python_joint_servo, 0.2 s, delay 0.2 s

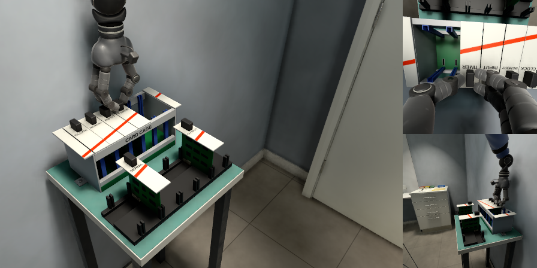R joints 112 14 -125 75 -64 30 66, 919 -58 147, -2 6 -100, 7 100 5, 16, tips 0 -21 176, 15 18 179, -15 18 178. Torso joints 647. Camera 275 429 652, 46 -63 -62, -79 -62 4
arm.servo_j([1.959, 0.242, -2.175, 1.317, -1.126, 0.528, 1.150])
arm.gripper.move(0.016)
arm.move_thumb(0.000, -0.021, 0.176)
arm.move_index(0.015, 0.018, 0.179)
arm.move_middle(-0.015, 0.018, 0.178)
torso.move(0.647)

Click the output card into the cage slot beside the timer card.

arm.servo_j([1.989, 0.252, -2.166, 1.341, -1.143, 0.542, 1.155])
arm.gripper.move(0.023)
arm.move_thumb(0.000, -0.023, 0.176)
arm.move_index(0.015, 0.023, 0.178)
arm.move_middle(-0.015, 0.022, 0.178)
